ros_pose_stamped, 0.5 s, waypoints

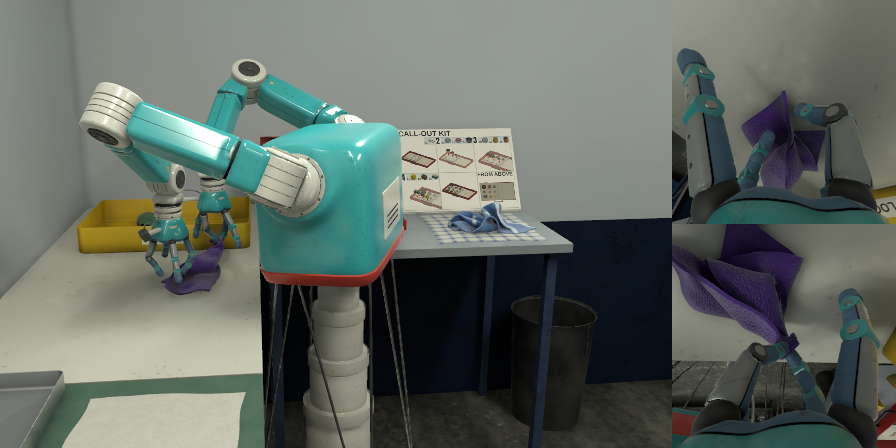R 329 -50 89, -2 0 -100, -38 -92 1, 0, tips 0 -1 121, 76 0 122, 0 10 121, -76 0 122. L 366 115 59, 0 1 -100, 79 61 0, 36, tips 0 25 123, 92 0 112, 0 -24 123, -95 0 109. Base. Camera -384 1455 573, 25 -93 -26, -97 -26 0
right_pose: {position: {x: 0.3293, y: -0.0502, z: 0.0887}, orientation: {x: 0.981, y: -0.196, z: -0.010, w: 0.003}}
right_gripper: {position: 0.0000}
right_thumb: {thumb_x: 0.0000, thumb_y: -0.0005, thumb_z: 0.1213}
right_index: {index_x: 0.0756, index_y: 0.0000, index_z: 0.1220}
right_middle: {middle_x: 0.0000, middle_y: 0.0104, middle_z: 0.1210}
right_ring: {ring_x: -0.0756, ring_y: 0.0000, ring_z: 0.1216}
left_pose: {position: {x: 0.3659, y: 0.1152, z: 0.0592}, orientation: {x: -0.441, y: -0.897, z: -0.002, w: 0.002}}
left_gripper: {position: 0.0356}
left_thumb: {thumb_x: 0.0000, thumb_y: 0.0246, thumb_z: 0.1231}
left_index: {index_x: 0.0921, index_y: 0.0000, index_z: 0.1121}
left_middle: {middle_x: 0.0000, middle_y: -0.0244, middle_z: 0.1228}
left_ring: {ring_x: -0.0953, ring_y: 0.0000, ring_z: 0.1094}
base: {forward: 0.0000, left: 0.0000, turn_left: 0.000}

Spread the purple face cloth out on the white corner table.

right_pose: {position: {x: 0.3292, y: -0.0502, z: 0.0894}, orientation: {x: 0.982, y: -0.191, z: -0.010, w: 0.003}}
right_thumb: {thumb_x: 0.0000, thumb_y: 0.0249, thumb_z: 0.0978}
right_index: {index_x: 0.0754, index_y: 0.0000, index_z: 0.1217}
right_middle: {middle_x: 0.0000, middle_y: -0.0249, middle_z: 0.0879}
right_ring: {ring_x: -0.0755, ring_y: 0.0000, ring_z: 0.1217}
left_pose: {position: {x: 0.3644, y: 0.1156, z: 0.0256}, orientation: {x: -0.444, y: -0.896, z: -0.002, w: 0.001}}
left_gripper: {position: 0.0357}
left_thumb: {thumb_x: 0.0000, thumb_y: 0.0249, thumb_z: 0.1231}
left_index: {index_x: 0.0960, index_y: 0.0000, index_z: 0.1082}
left_middle: {middle_x: 0.0000, middle_y: -0.0245, middle_z: 0.1228}
left_ring: {ring_x: -0.0962, ring_y: 0.0000, ring_z: 0.1086}
